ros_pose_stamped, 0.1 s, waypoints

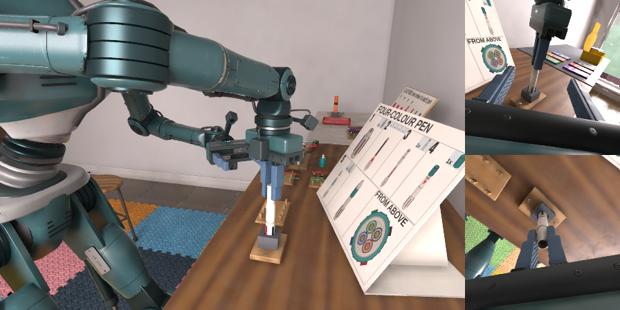R 464 88 126, 0 0 -100, 82 -57 0, 15. L 380 183 149, 61 -80 -2, -80 -61 0, 79. Base. Camera 569 -506 377, -29 92 -28, 96 30 -1
right_pose: {position: {x: 0.4643, y: 0.0878, z: 0.1256}, orientation: {x: -0.887, y: -0.462, z: -0.003, w: 0.001}}
right_gripper: {position: 0.0147}
left_pose: {position: {x: 0.3802, y: 0.1832, z: 0.1493}, orientation: {x: 0.639, y: -0.316, z: 0.628, w: 0.311}}
left_gripper: {position: 0.0794}
base: {forward: 0.0000, left: 0.0000, turn_left: 0.000}

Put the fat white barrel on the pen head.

right_pose: {position: {x: 0.4643, y: 0.0881, z: 0.1257}, orientation: {x: -0.985, y: -0.171, z: -0.005, w: 0.003}}
right_gripper: {position: 0.0104}
left_pose: {position: {x: 0.3813, y: 0.1827, z: 0.1484}, orientation: {x: 0.639, y: -0.316, z: 0.628, w: 0.311}}
base: {forward: -0.0003, left: 0.0004, turn_left: 0.000}
